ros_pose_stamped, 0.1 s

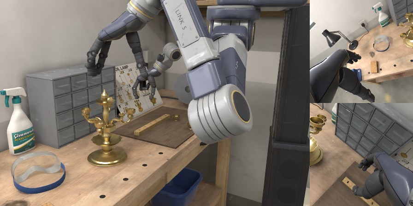R 467 -239 188, 0 23 -97, 100 1 0, 51, tips 15 14 124, 24 80 125, 6 80 125, -10 40 66, -21 39 59. L 321 373 413, 0 0 -100, -100 0 0, 96, tips 15 12 123, 21 -106 124, 4 -106 125, -13 -107 122, -28 -104 102. Base. Camera 47 1016 536, 27 -92 -28, -96 -28 0
right_pose: {position: {x: 0.4666, y: -0.2390, z: 0.1876}, orientation: {x: -0.700, y: -0.705, z: -0.081, w: 0.080}}
right_gripper: {position: 0.0506}
right_thumb: {thumb_x: 0.0148, thumb_y: 0.0143, thumb_z: 0.1239}
right_index: {index_x: 0.0239, index_y: 0.0798, index_z: 0.1253}
right_middle: {middle_x: 0.0065, middle_y: 0.0800, middle_z: 0.1251}
right_ring: {ring_x: -0.0098, ring_y: 0.0401, ring_z: 0.0658}
right_little: {little_x: -0.0209, little_y: 0.0390, little_z: 0.0591}
left_pose: {position: {x: 0.3214, y: 0.3727, z: 0.4135}, orientation: {x: 0.707, y: -0.707, z: 0.000, w: 0.002}}
left_gripper: {position: 0.0960}
left_thumb: {thumb_x: 0.0150, thumb_y: 0.0120, thumb_z: 0.1231}
left_index: {index_x: 0.0211, index_y: -0.1057, index_z: 0.1242}
left_middle: {middle_x: 0.0040, middle_y: -0.1062, middle_z: 0.1253}
left_ring: {ring_x: -0.0125, ring_y: -0.1069, ring_z: 0.1215}
left_little: {little_x: -0.0281, little_y: -0.1044, little_z: 0.1022}
base: {forward: 0.0000, left: 0.0000, turn_left: 0.000}

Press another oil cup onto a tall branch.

right_pose: {position: {x: 0.4419, y: -0.2930, z: 0.1632}, orientation: {x: -0.711, y: -0.691, z: -0.092, w: 0.088}}
right_gripper: {position: 0.0508}
right_thumb: {thumb_x: 0.0149, thumb_y: 0.0141, thumb_z: 0.1239}
right_index: {index_x: 0.0239, index_y: 0.0800, index_z: 0.1253}
right_ring: {ring_x: -0.0098, ring_y: 0.0401, ring_z: 0.0659}
right_little: {little_x: -0.0214, little_y: 0.0392, little_z: 0.0589}
left_pose: {position: {x: 0.3215, y: 0.3728, z: 0.4136}, orientation: {x: 0.707, y: -0.707, z: 0.000, w: 0.001}}
base: {forward: -0.0001, left: 0.0001, turn_left: 0.000}
